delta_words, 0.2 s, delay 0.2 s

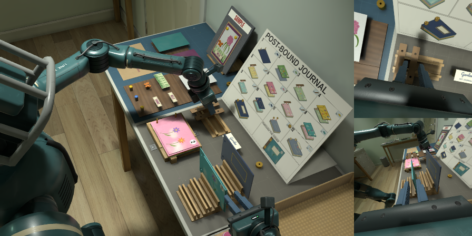R 146 875 577, -38 30 88, 91 -4 41, 18. L 117 975 1012, 31 94 14, 40 1 -92, 28. Base. Camera 1021, 0 71 70, 100 0 0

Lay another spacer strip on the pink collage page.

R right 0 L right 1 down 22 tipaway 0 B500500500
